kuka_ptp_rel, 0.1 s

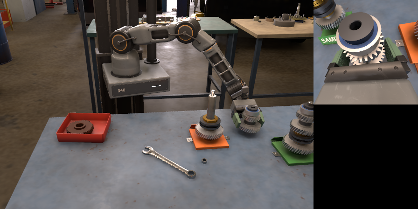R joints -54 71 71 -95 57 -43, 551 412 48, 91 -16 -38, -17 -99 1, 88. Torso joints 531. Base. Camera 1355 -216 636, -85 25 -47, 28 96 0

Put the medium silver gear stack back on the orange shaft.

PTP_REL {A1 0.25, A2 -4.20, A3 3.66, A4 0.09, A5 -0.38, A6 -0.39}
GRIP(77.0)
